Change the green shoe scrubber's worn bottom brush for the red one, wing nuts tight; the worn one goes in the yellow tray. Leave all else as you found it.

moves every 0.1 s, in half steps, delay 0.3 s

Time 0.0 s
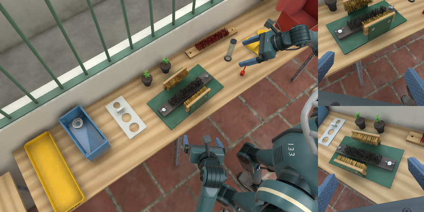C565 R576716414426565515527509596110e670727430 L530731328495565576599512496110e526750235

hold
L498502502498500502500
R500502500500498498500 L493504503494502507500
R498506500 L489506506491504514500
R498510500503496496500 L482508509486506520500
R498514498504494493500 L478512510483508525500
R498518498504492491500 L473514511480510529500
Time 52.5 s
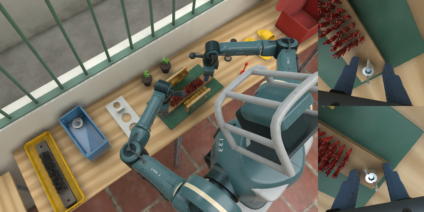C565 R549782429500600500507500600037e623720421 L495781380500600500495500400038e470722309

hold
R491500516500496500500 L509500486500494500500
R481498531500492500500 L518498471500490500500
R490496539500488500500 L508498461500488500500
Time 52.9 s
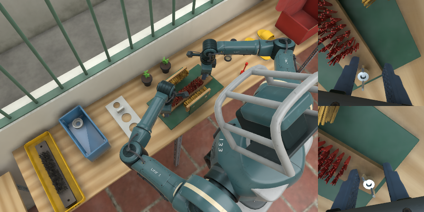C565 R547782431500600500507500600037e621721422 L497780379500600500495500400038e470722309

R511498537500488500500 L489500463500490500500
R541498527500488500500 L458500475500488500500
R562500509500490500500 L440500492498488500500
R555502489500488500500 L445500511498488500500e495500493
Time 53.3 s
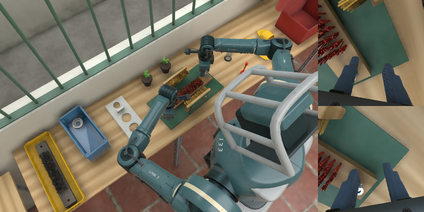C565 R545782436500600500501500600038e618722422 L498780373500600500501500400038e468723306

R536502473500488500500 L462500525500488500500
R508502463500488500500 L490502537500488500500
R490502461500488498500 L510500539500488502500
R460502465498488498500e463518509 L542500533502488502500
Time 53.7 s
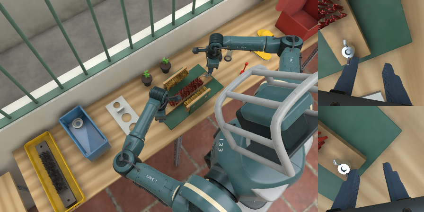C565 R554781438500600500494500600037e626717421 L489780372500600499509499400037e465723301

R435500479498488500500 L563500521502490500500
R435498499500488502500 L566500499502490498500
R455498521500488502500 L545500479500490498500
R483500535500490500500 L519500465500488500500
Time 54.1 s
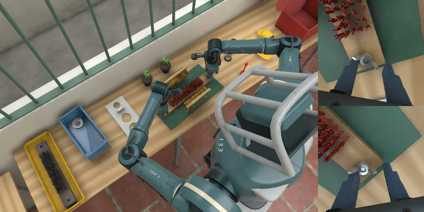C565 R551782431501600500485500599037e626718421 L493780379499600499518500402038e469723307

R502500539500490500500 L498500461500488500500
R532500535502488500500 L466500465500488500500
R556500524502488500500 L444500476498488500500
R557500501500488500500 L444500497498488500500
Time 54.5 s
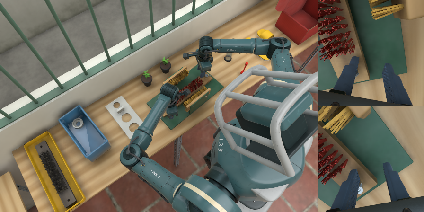C565 R543782434500600500477501597038e617721423 L500780376500600500525500403038e470725307

R542502482500490500500 L458500518500488500500
R517502467500488500500 L483500535500490500500
R498502461498488500500 L502500541500488500500
R468500459498488500500 L530500541500488502500
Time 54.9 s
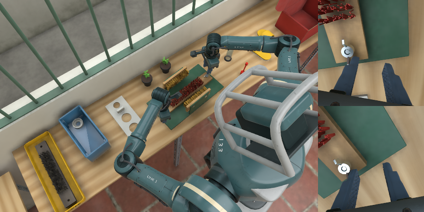C565 R552782438500600500470500595037e624717422 L492780371500600500533500406037e465725301

R442500464498488500500 L556500536502488500500
R438500483500488500500 L564498515502490500500
R451500510500490500500 L549500490500490500500
R474500529500490500500 L526500471500490500500
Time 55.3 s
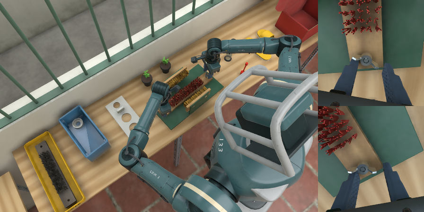C565 R550782431500600500461500592037e625717422 L493780379499600499541499409037e469724307

R492498537500488502500 L508500463500488498500
R525498540500488502500 L476500458500488500500
R550500537502490500500 L451502461500488500500
R554502517502490500500 L446502483500488500500e482504470
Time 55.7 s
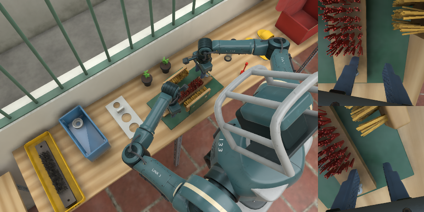C565 R542782433500600500454501589038e616722423 L502780377500600500548500412038e472725309

R544502493500488498500 L456502507498488500500
R526502471498488498500 L476500530498488500500
R508502461500488500500 L492500539500488502500
R479502453500488500500 L521500547502488502500
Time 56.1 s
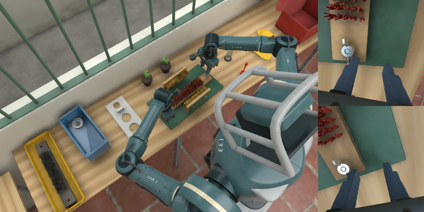C565 R550782438499600500447499585037e622718422 L493781371500600500556500417037e466726301

R453500452498488500500 L547498548502490500500
R443500470498488500500 L557498530500490498500
R452500496500488500500 L549500502500490498500
R469500520500490500500 L531502476500490500500
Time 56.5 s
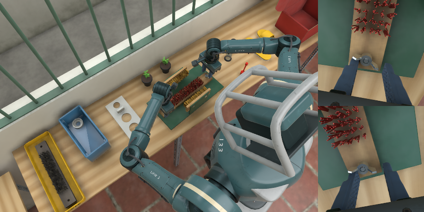C565 R550782431500600501440499580037e625717422 L494781379499600499563500422038e470726307

R483498535500490502500 L515500464500490500500
R513498548500488500500 L487500452500488500500
R539500549500488500500 L463500452500488500500
R549500528502490500500 L451502470500488500500
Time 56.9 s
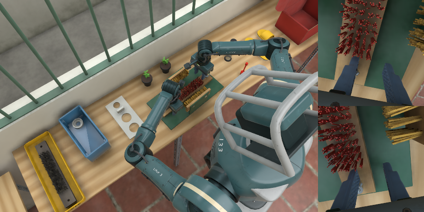C565 R541782431500600500433500575038e616722423 L502781379500600500568500427038e474727310

R544502503500490500500 L456502495498488500500
R529502477500488500500 L469500522498488500500
R517502465500488498500 L482500537500488500500
R492502449500488498500 L508500553500488502500
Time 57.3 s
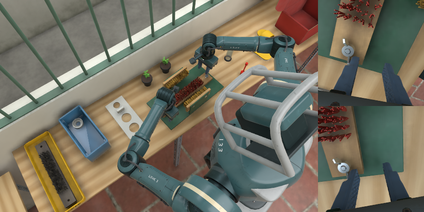C565 R548782438500600500428500569037e620719423 L496781372500600500574500433037e468728302

R469500443498490500500 L531500557500490502500
R470500455498492502500 L530498543502494500500
R486500481 L515498517
R497500495500500500500
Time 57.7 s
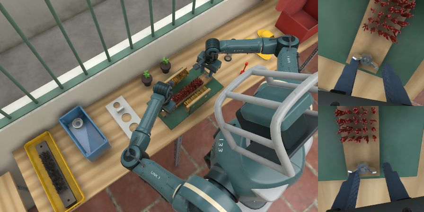C565 R549782430500600501422500563037e624718422 L494781379500600499579499439038e471727307

R498500500
R502500502 L498502500
R515502507 L484504491
R528504512 L471504484
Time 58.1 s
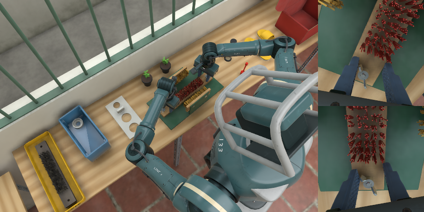C565 R546782426500600500421500561037e621720422 L497781383500600500581500441038e474726312

R523504509 L476504487
hold
R502500500 L498500500
R502500500500500500462 L498500500500500500462
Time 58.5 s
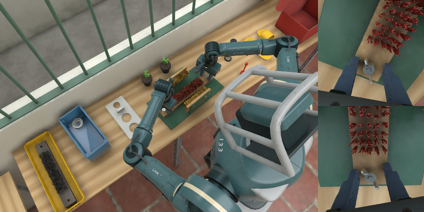C565 R550782428500600500421500561037e623718422 L493781381500600500581500441038e473726310

hold
R500500500
hold
hold
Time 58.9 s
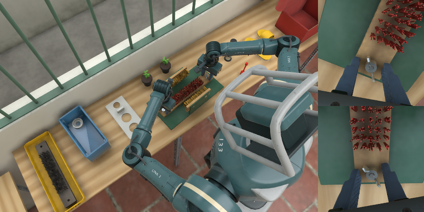C565 R550783428500600500421500561029e624718422 L493781381500600500580500441030e472726309

hold
R500500500500506500500 L500500500500506500500
R500500500500542500500 L500500500500542500500
R500500500498582500500 L502500500500582500500e498492502
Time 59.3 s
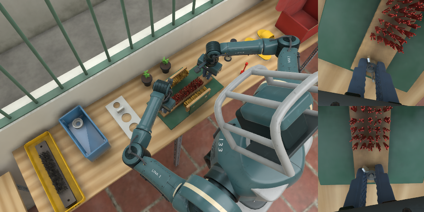C565 R550783428500600500421500561015e624718422 L493781381500600500580500441015e472726309

R500500498498608500500 L502500500502608500500
R502500498498614500500 L502500500502614500500
R502500498498612500500 L502500500502612500500
R503500496498602500500 L502500500502602500500
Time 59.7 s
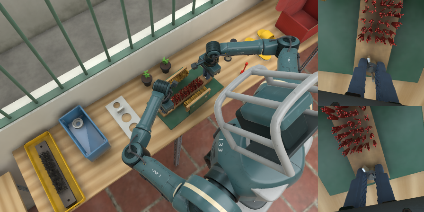C565 R550783428499600500449500586015e624718422 L493781381500600500553500415015e472725309

R503500496498590500500 L502500498502592500500
R501500494496576499500 L500500498500576500500
R501500494496548499500 L500500500500546500500
hold
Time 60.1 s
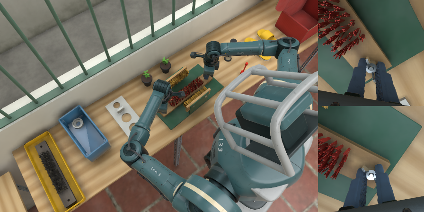C565 R550783429499600501522499598015e625720421 L493781381500600500480500402015e470722310

hold
hold
R500500500500500500500
hold
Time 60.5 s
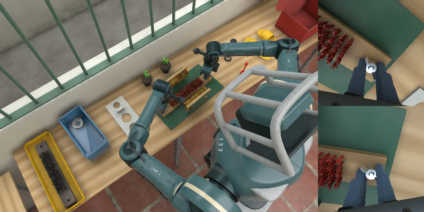C565 R550783429500600501546499589016e625720421 L493781381500600500457500410015e470720310

hold
hold
R500500500500504500524 L500500498500506500524
hold
hold
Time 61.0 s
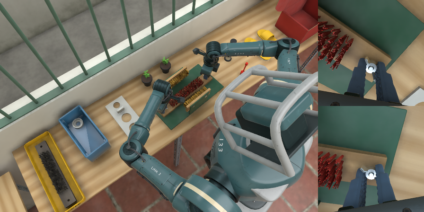C565 R550783429500600501545499589016e625720421 L493781381500600500456500410015e470720310

hold
hold
hold
R500496498 L500496502
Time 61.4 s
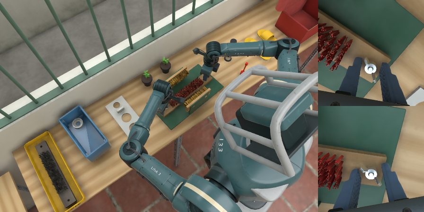C565 R551783429500600501546499589038e625720421 L493781381500600500454500411033e470720310

R499486496498502500500 L500488502
R498472498 L500472500502500500500
R500454500502502502500 L500454500504500501500
R500442500507502506540 L498442502507498504540
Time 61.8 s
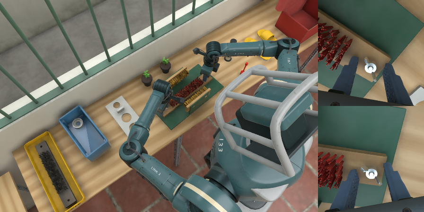C565 R550782428500600501546499589040e625720421 L493781381500600500454500411039e470720310

R499436504514502509500 L499436504515500505500
R497438505520500512500 L499438506525500507500
R496438507525500515500 L496438507531500508500
R494440507529500518500 L496440507533500509500
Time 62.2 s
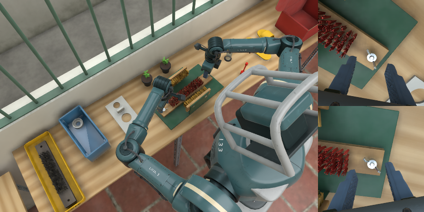C565 R550772428497600504548498588048e626717421 L493771381498600504454503411050e468716309

R494440507529500520500 L498440510533500509500
R496442507529500518500 L498442508531500508500
R496444507527500518500 L498442508531500508500
R497452505523500515500 L499450506527500506500
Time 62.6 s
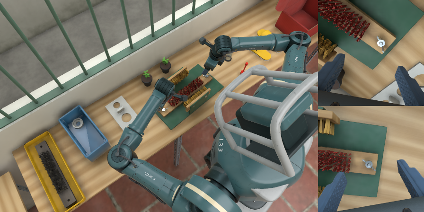C565 R549761429487597520549488587079e631711421 L492760383493597523453517413079e462711303

R497464504516500511500 L499466506520500504500
R497480504509500506500 L497480504512500502500
R499492504
R500498500502500500500
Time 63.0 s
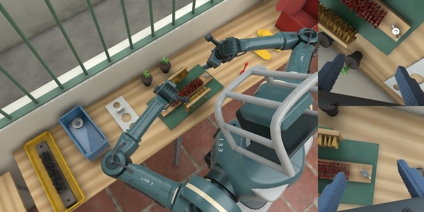C565 R549749431475589538551478583080e636706419 L492748384488589544452533419079e458708298

L500500500
hold
hold
hold
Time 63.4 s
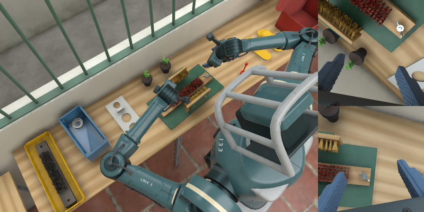C565 R548746431473587542551476582080e637705419 L492745385487587548451537421079e458708296

R500500502
R500502502
hold
hold
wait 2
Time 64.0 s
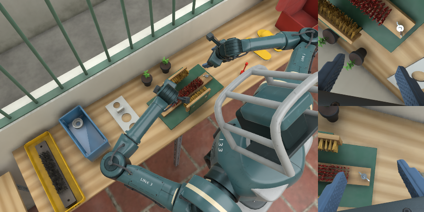C565 R548747431473587542551476582080e637705419 L492745385487587548451537421079e458708296

hold
hold
hold
hold
